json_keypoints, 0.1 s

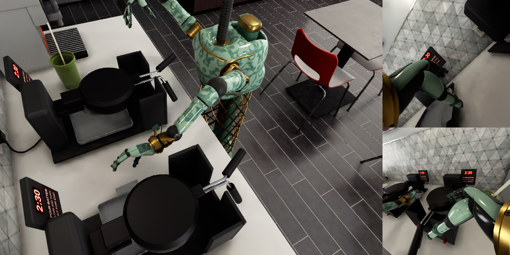R 374 -95 325, -6 79 -61, 100 5 -4, 81, tips 13 -10 103, 18 89 104, 3 90 105. L 624 333 90, 63 5 -77, -77 -6 -63, 71, tips 12 4 105, 19 -79 107, 3 -79 107. Camera 644 763 856, -32 -50 -81, -89 46 6
{"right": {"points": [381.8, -189.3, 397.8, 324.1, -97.1, 326.4, 424.6, -92.0, 322.7], "thumb": [12.6, -10.3, 103.3], "index": [17.8, 89.0, 104.3], "middle": [3.4, 89.6, 105.3]}, "left": {"points": [548.0, 327.1, 182.4, 588.6, 330.6, 60.7, 658.9, 336.0, 118.4], "thumb": [11.9, 4.4, 104.9], "index": [18.9, -79.4, 107.1], "middle": [3.2, -79.3, 107.3]}}

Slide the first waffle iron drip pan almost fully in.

{"right": {"points": [381.3, -189.9, 397.8, 323.8, -97.6, 326.4, 424.2, -92.6, 322.9]}, "left": {"points": [535.3, 317.7, 228.5, 570.6, 319.8, 103.3, 649.2, 323.8, 165.9], "thumb": [12.8, 7.5, 104.2], "index": [17.9, -86.1, 105.3], "middle": [3.1, -86.3, 105.1]}}
